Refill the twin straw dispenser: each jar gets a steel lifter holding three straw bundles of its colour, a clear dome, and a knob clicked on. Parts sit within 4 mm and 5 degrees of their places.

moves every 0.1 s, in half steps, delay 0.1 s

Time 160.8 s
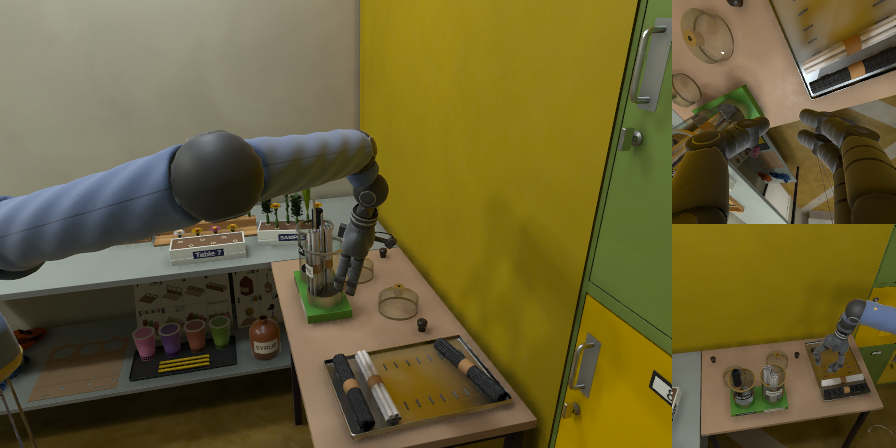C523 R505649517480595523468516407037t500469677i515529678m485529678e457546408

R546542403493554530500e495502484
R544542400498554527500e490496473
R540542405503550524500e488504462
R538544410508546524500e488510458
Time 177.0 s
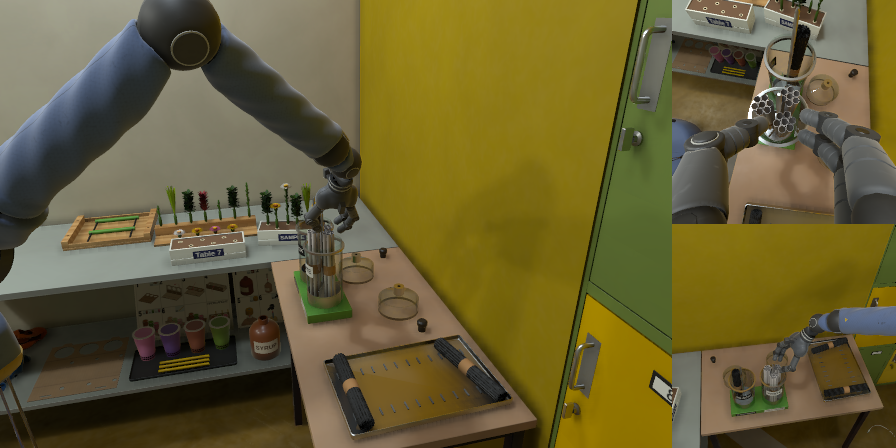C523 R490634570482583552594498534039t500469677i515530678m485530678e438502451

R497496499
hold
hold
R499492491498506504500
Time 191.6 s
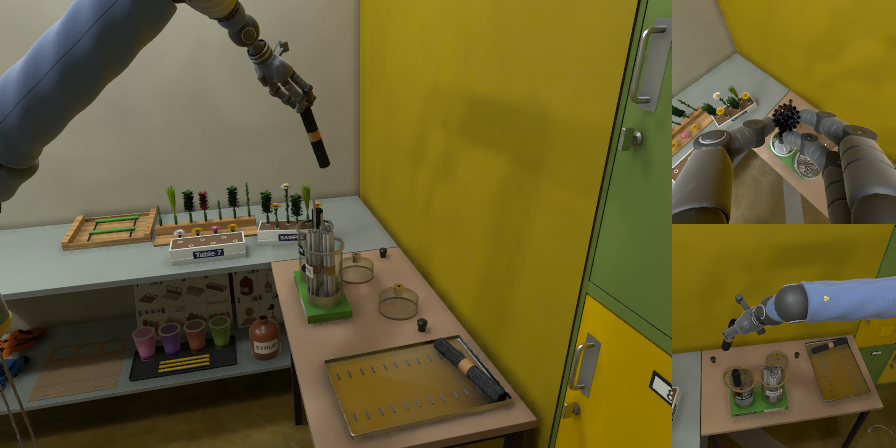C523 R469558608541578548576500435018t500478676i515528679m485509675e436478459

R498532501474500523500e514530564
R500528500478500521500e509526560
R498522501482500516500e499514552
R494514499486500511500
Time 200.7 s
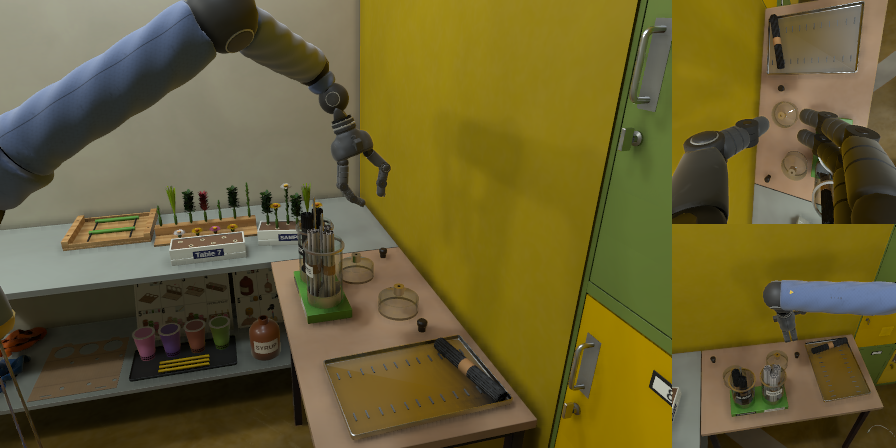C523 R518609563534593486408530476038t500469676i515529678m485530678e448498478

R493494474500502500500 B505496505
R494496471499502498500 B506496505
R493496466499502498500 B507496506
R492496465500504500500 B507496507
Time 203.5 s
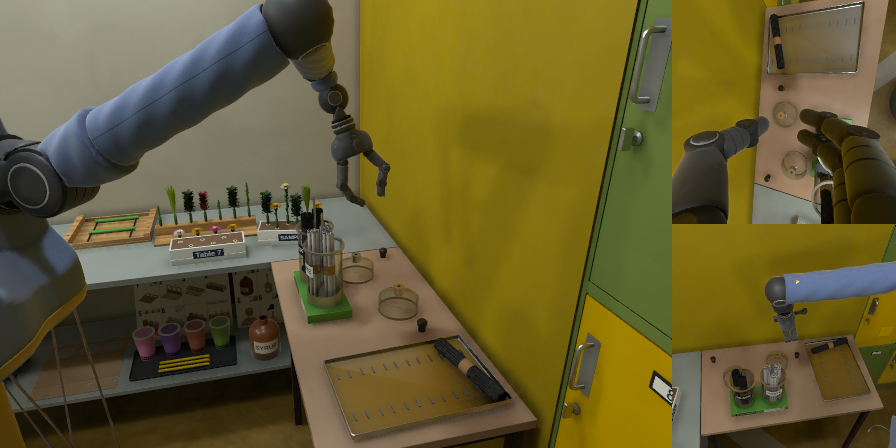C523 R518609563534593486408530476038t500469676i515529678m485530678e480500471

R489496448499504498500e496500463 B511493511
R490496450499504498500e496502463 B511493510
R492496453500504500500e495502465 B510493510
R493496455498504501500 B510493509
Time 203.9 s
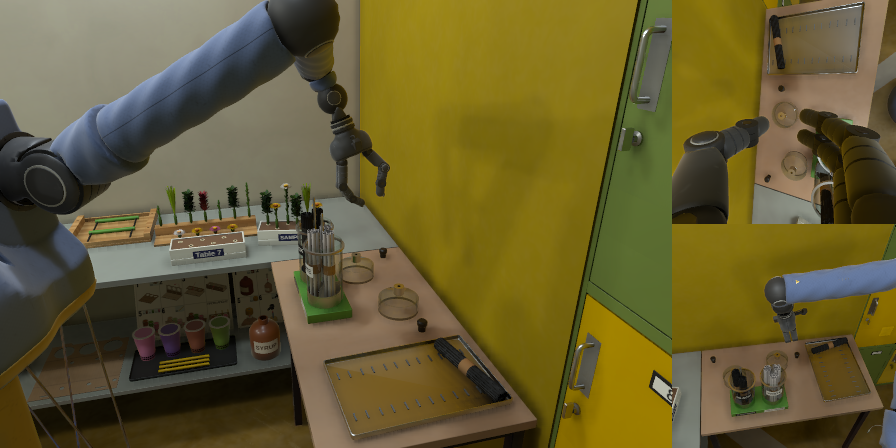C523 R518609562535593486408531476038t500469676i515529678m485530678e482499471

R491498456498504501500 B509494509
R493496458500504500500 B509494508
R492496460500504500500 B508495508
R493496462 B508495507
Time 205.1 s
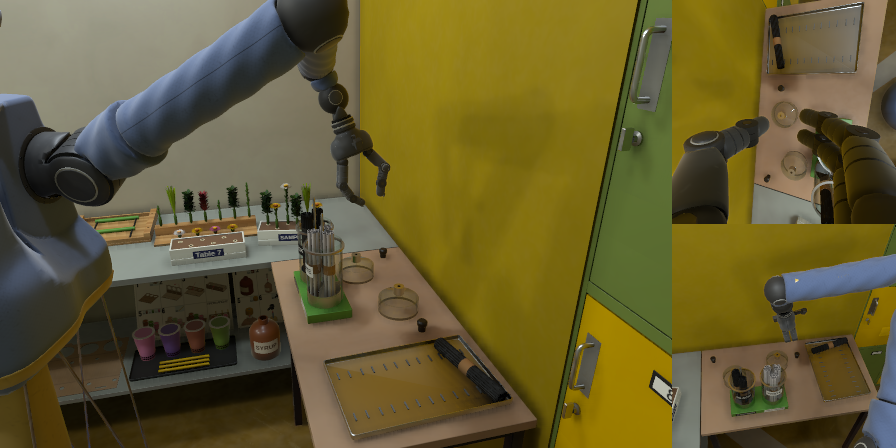C523 R518609563534593486408530476038t500469676i515529678m485530678e486498472

R495496489
B501499501
R497496495500502500500
hold
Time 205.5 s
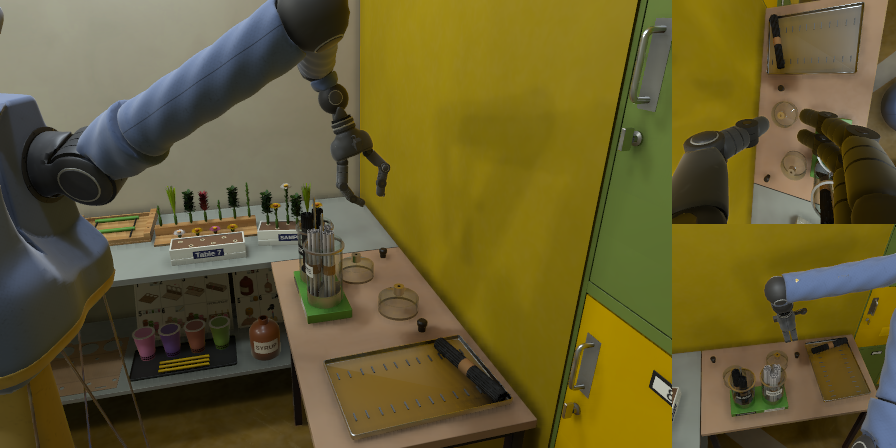C523 R518609563534593486408530476038t500469676i515529678m485530678e486497472

hold
R498498497500502500500
R505502490501510497500e492484505
R514506484504518495500e480462513
R523510476506530491500e470446521
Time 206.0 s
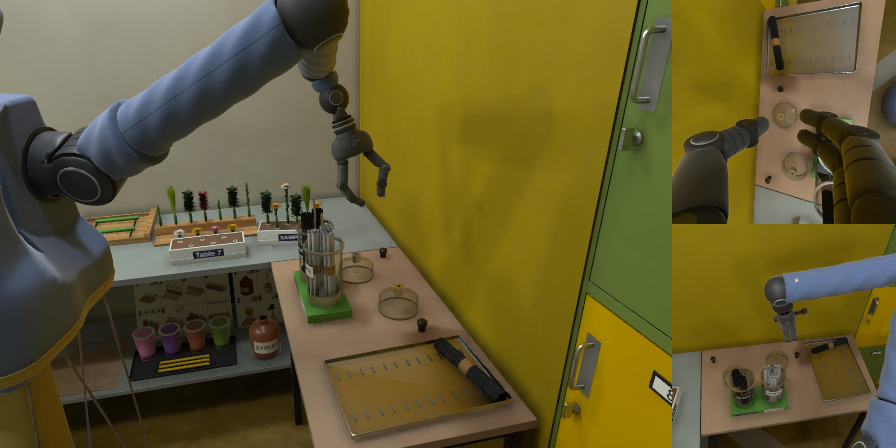C523 R518610562534593485407531479038t500469676i515529678m485530678e486496473

R531518467510540489500e463440532
R540526459510550486500e460438546
R545530455513558483500e476460545
R547536454513560480500e505498530
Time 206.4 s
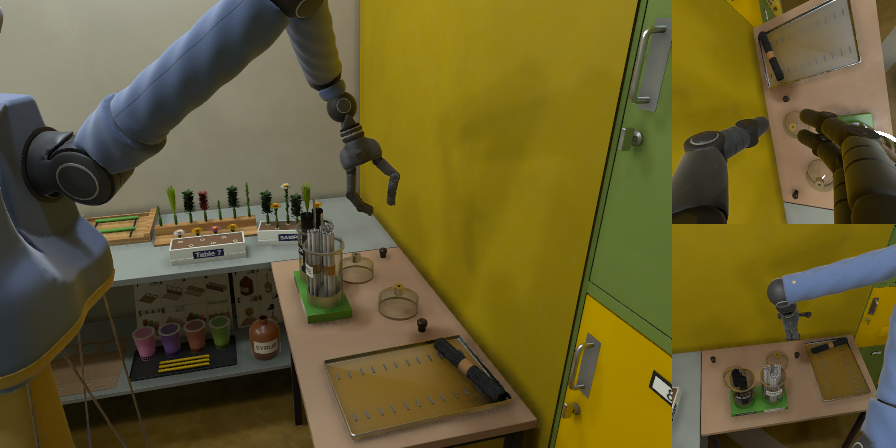C523 R525614556536591480408538507038t500469676i515529678m485530678e478482480

R549540453513560480500
R546544453515560479500e530538514
R544544456514560477500e517516539
R540546459515560474500e518518548
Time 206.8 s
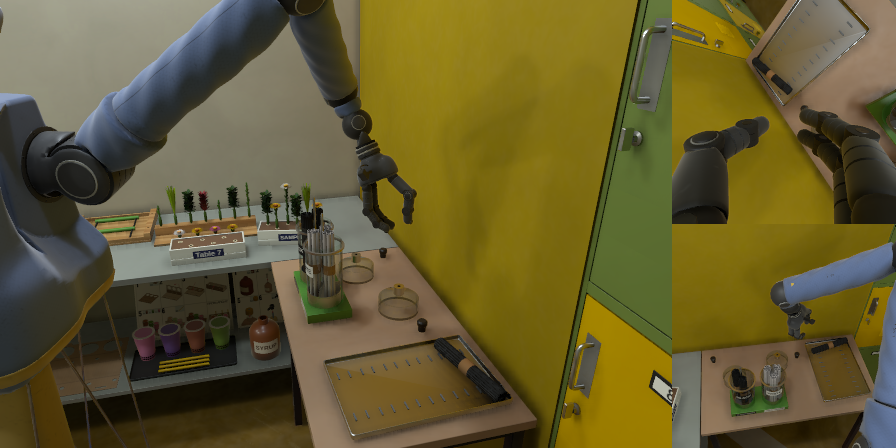C523 R536623546538588472427547549038t500469676i515529678m485530678e480484484

R538548462514560473500
R536554463515558472500
R538558462515558472500
R536560463514556470500
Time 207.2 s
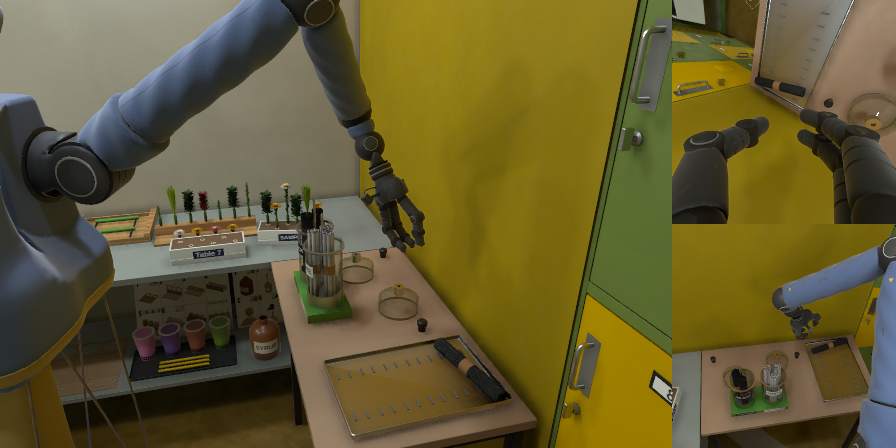C523 R545634538540584464464551579038t500469676i515529678m485530678e485490491

R532562468515556467500
R528564473517556466500
R526566474516554464500
R525568475516554464500
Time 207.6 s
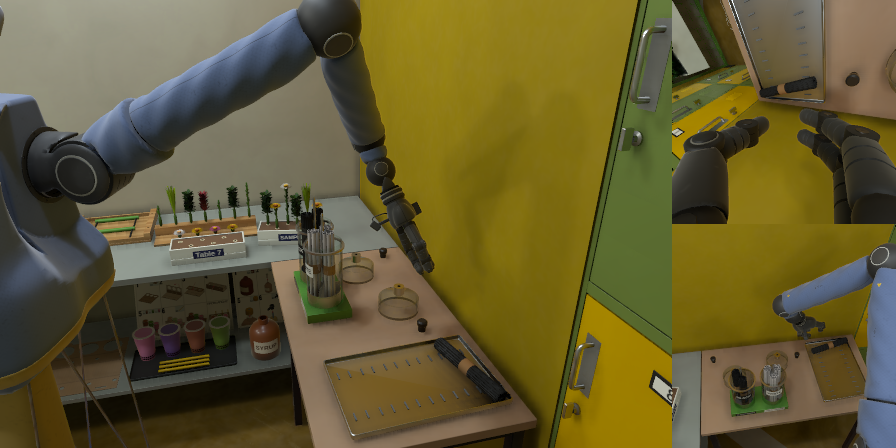C523 R553647531541580456511544589038t500469676i515529678m485530678e493503494

R522570479516552464500
R517572482516552462500
R514574484517550459500
R511574488516546462500
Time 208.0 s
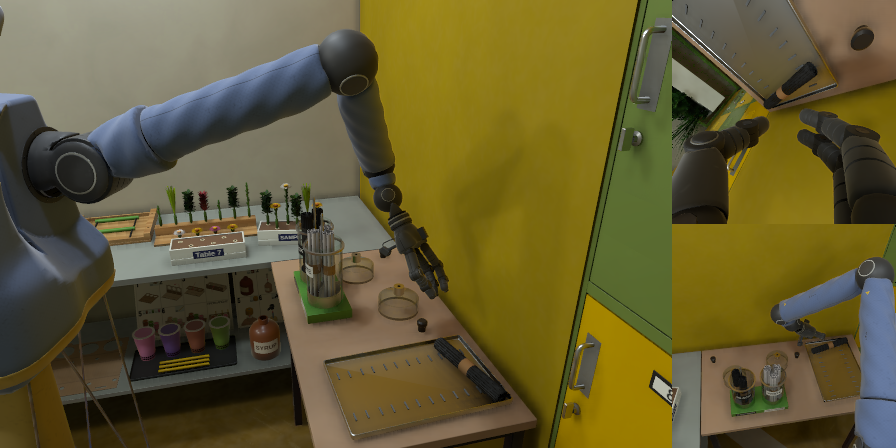C523 R558663527542575448554525580038t500469676i515529678m485530678e501522498

R511574491516544464500e529612513
R507562493512536469500e521594515
R504548495509524476500e514570522
R501536497507518481500e508548521
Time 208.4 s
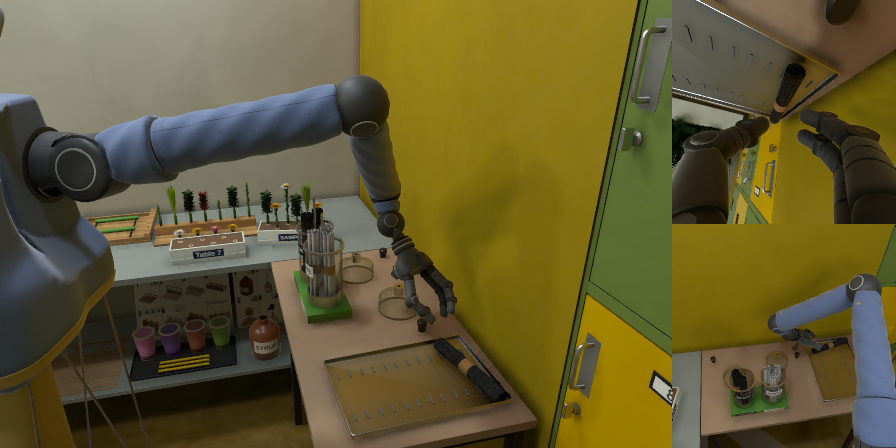C523 R561678525542570442580501560038t500469676i515529678m485530678e507542501

R501532497507516484500e506544522
R500532496506516487500e506546517
R500534496506514487500e506546513
R501524497505510490500e505538511
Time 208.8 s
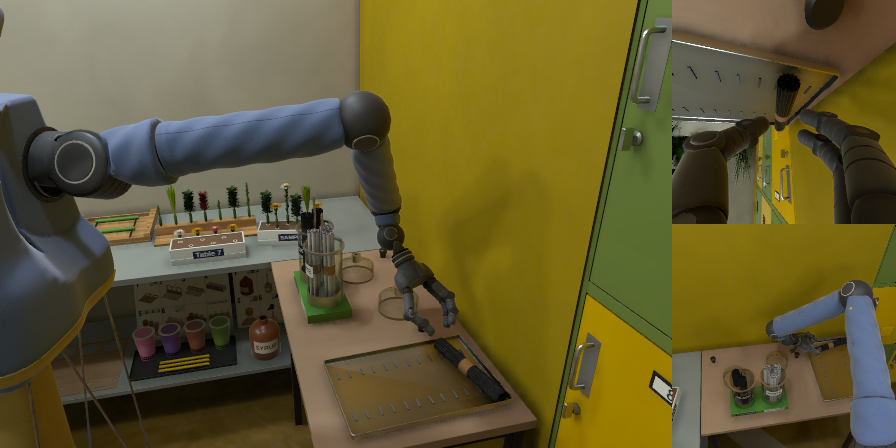C523 R562686524543567439587489549038t500469676i515529678m485530678e508549505

Re502520503
hold
hold
hold
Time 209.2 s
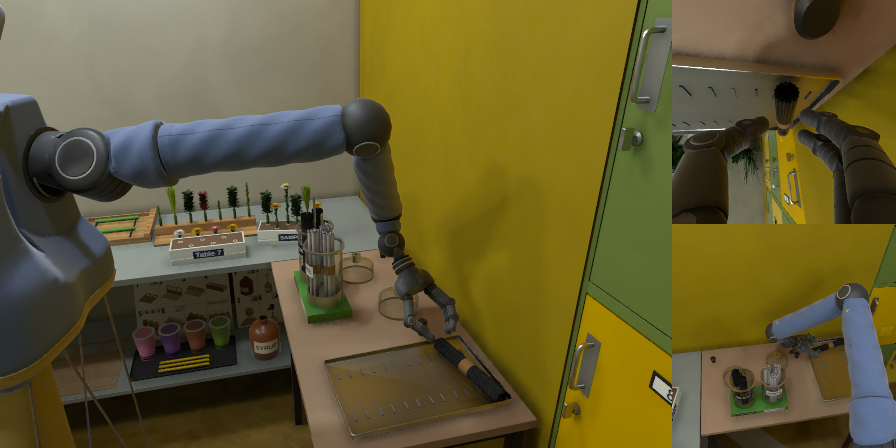C523 R562690524543566439588484544038t500469676i515529678m485530678e508552507

hold
R499504498e502518503
R499510498e502520511
R500514500e501518513
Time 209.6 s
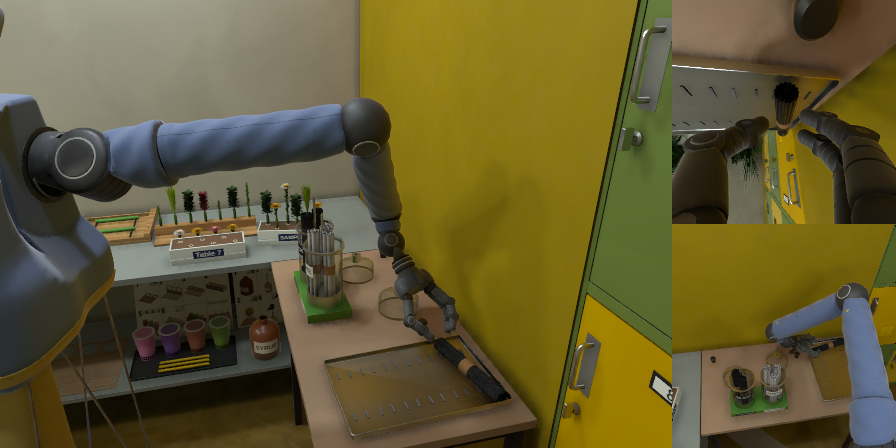C523 R562690525543566439588484544038t500469676i515529678m485530678e508552508

R503518501e501520521
R503522501e498510532
R503524501e496506547
R501520502e495502545
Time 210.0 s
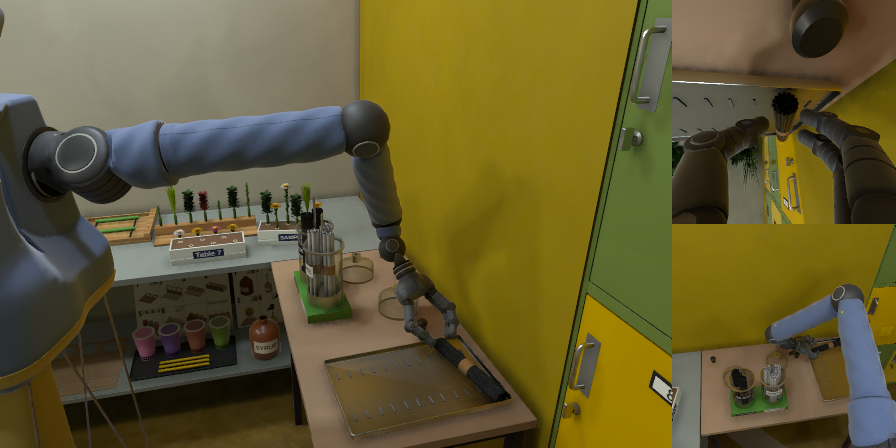C523 R563695525543566438588484544038t500469676i515529678m485530678e508553512

R500516500e496506535
R499512498e496504528
R497506499e496504528
R498500501e497500521
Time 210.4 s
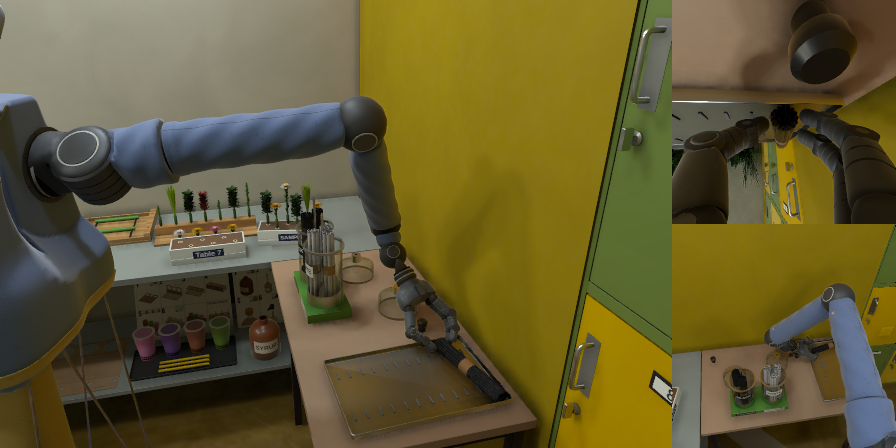C523 R563700525543566438588484544038t500469676i515529678m485530678e507553520

Re499506510
hold
Rt500503501i500496500m500495500
Rt500510501i500495500m500494500
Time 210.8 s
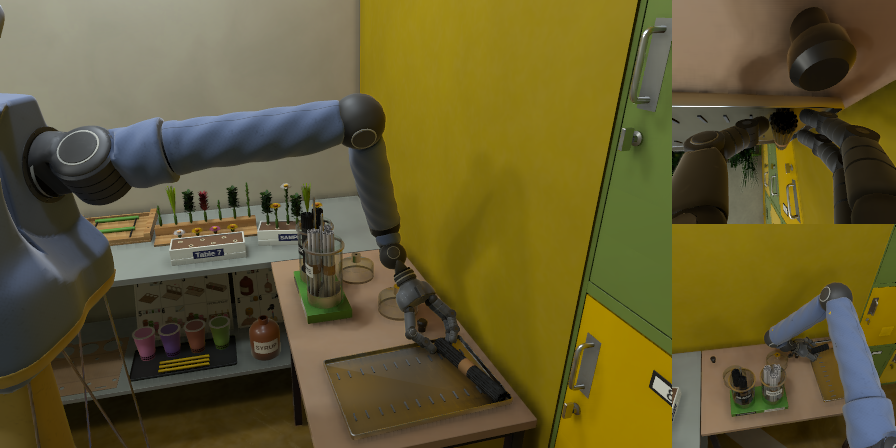C523 R564700526543566439588484544038t500469676i515529678m485530678e507552522

Ri500495500m500494500
Rt500501500i500499500m500494500
Rt500504498i500495499m500496499
Rt500510496i500490497m500492497
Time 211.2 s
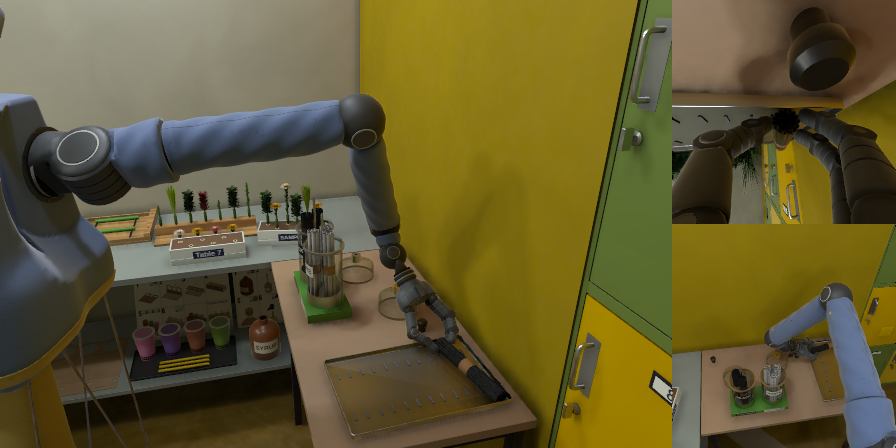C523 R563700526543566439588484544030t500474678i515528679m485525679e507552522

Rt500518494i500487496m500489496
Rt500519493i500486495m500487495
hold
hold
R498486497504500502500e500492496
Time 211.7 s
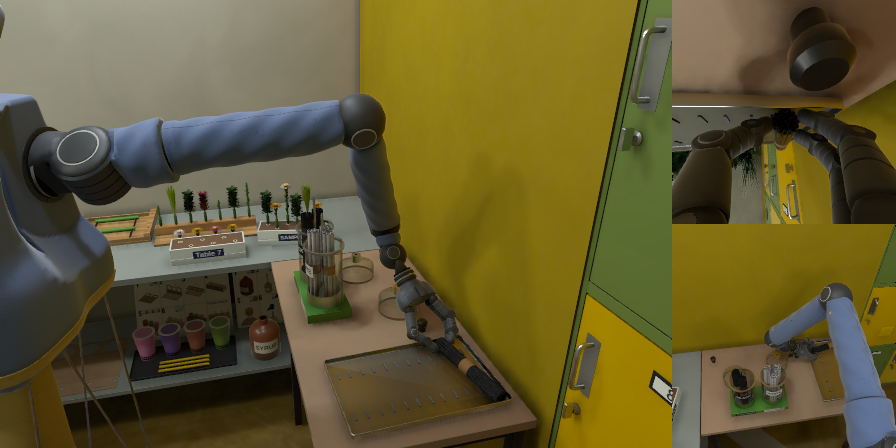C523 R564700526543566439588484545027t500475677i515526678m485524678e507552522

R499478494507500503500e500480481
R500472496509498504500e500474474
R501472494509500506500e500474469
R501474494509500506500e500478469
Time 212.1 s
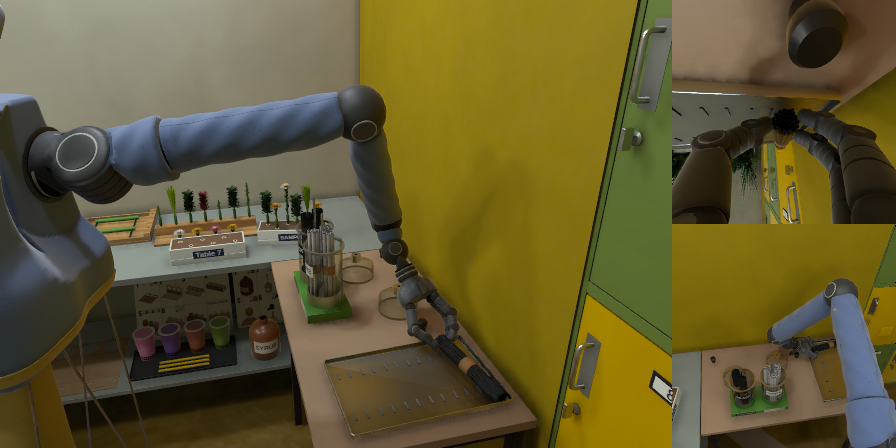C523 R564697525542570443588484544027t500475677i515526678m485524678e507547519

R501476494509500506500
R500476493509500506500
R500470493511500507500
R501464490514500510500
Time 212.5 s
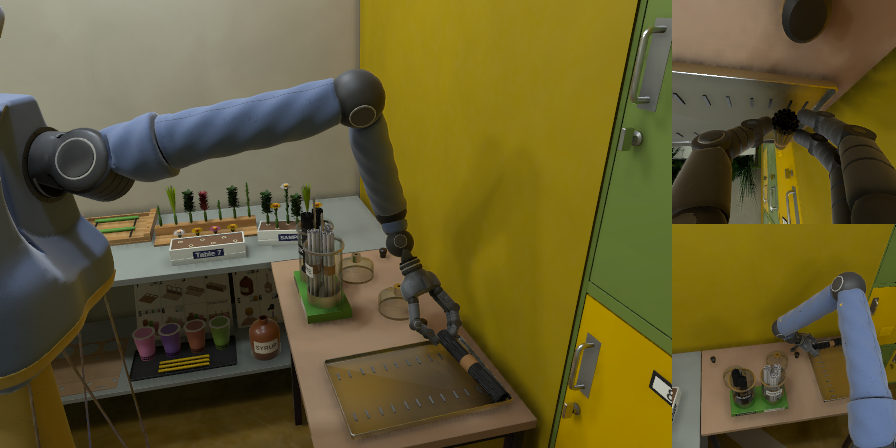C523 R564693524538576447589486543027t500475677i515526678m485524678e505538514

R504458488516498511500
R503456486517498513500
R503456486517500513500
R505452485519500516500
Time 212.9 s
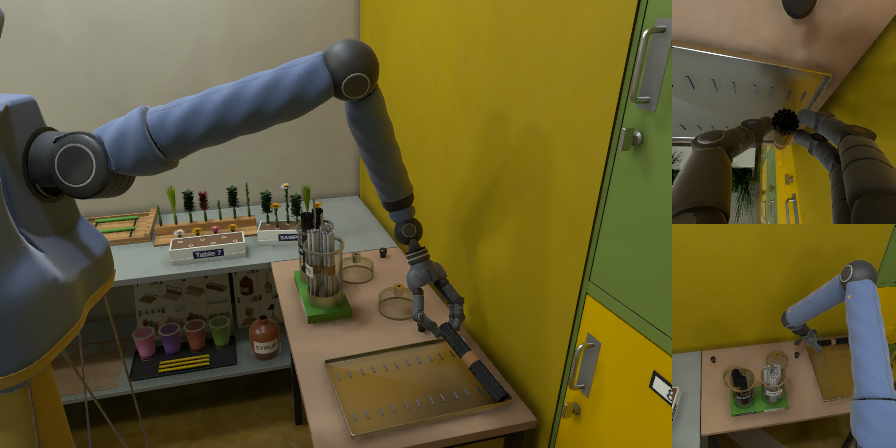C523 R565685522532584457590488543027t500475677i515526678m485524678e502524509

R509446480523498519500
R510438475525496522500
R510436470529494524500
R512432467533494527500
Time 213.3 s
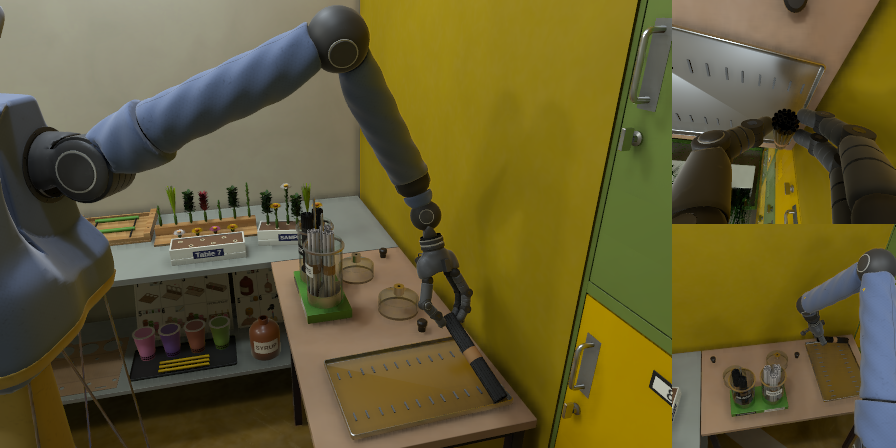C523 R567675518520594472590493543027t500475677i515526678m485524678e496509499

R516430462535492530500
R516428454537490533500
R513428449541486536500e487498419
R510426451542484533500
